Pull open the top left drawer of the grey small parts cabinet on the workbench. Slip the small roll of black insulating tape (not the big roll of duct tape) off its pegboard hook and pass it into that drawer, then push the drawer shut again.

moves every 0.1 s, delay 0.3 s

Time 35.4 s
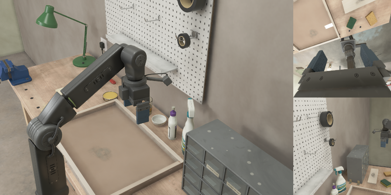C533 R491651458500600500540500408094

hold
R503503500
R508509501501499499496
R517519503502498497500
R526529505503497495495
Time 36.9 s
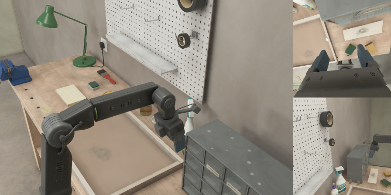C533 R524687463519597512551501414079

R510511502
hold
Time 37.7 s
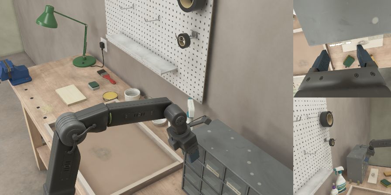C533 R535699464526595517554500416075

R505505504
hold
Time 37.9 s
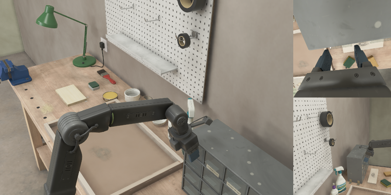C533 R537701466526595517554500416061

R500500500
R500499500500500500483
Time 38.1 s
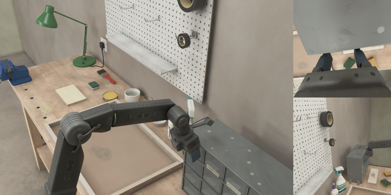C533 R538703467526595517554500416061

hold
R500500500
hold
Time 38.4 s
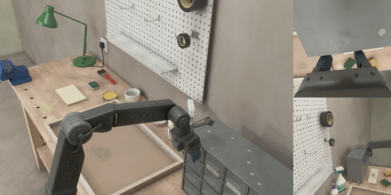C533 R539703467526595517554500416061

hold
hold
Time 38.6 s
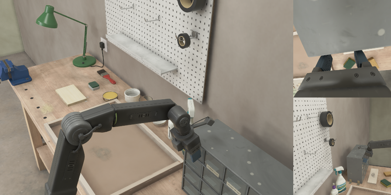C533 R539703467526595517554500416061

R499500499
R495500497
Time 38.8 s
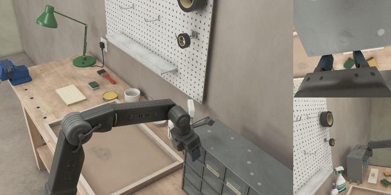C533 R539703467526595517554500416055

R490501494
R481500488
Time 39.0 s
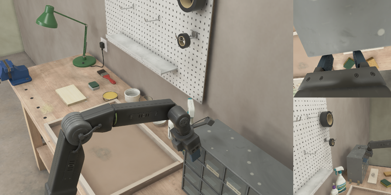C533 R539703467526595517554500416055

R473500483
R468501479
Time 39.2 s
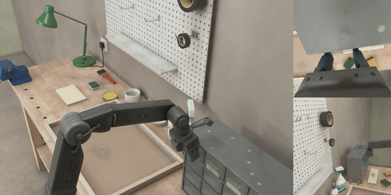C533 R537703466526595517554500416055

R466501478
R466500478
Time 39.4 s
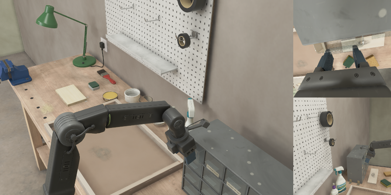C533 R533703463526595517554500416055

R469500480
R477501486
